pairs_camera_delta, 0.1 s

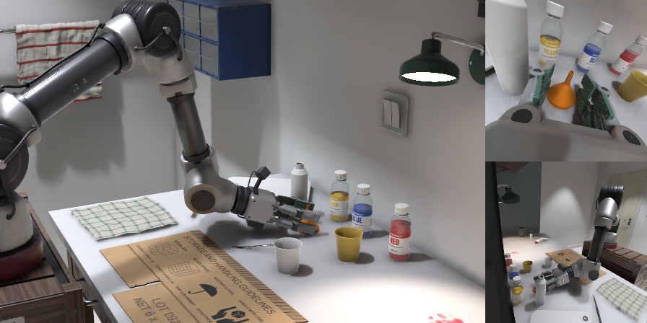R 145 125 1678, 95 25 21, 13 30 -94, 51. Camera 667, -1 -95 -31

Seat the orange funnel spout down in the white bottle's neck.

position x=+0 y=+0 z=+0 rotation rx=+0.2 ry=+0.0 rz=-0.1 grip=-2
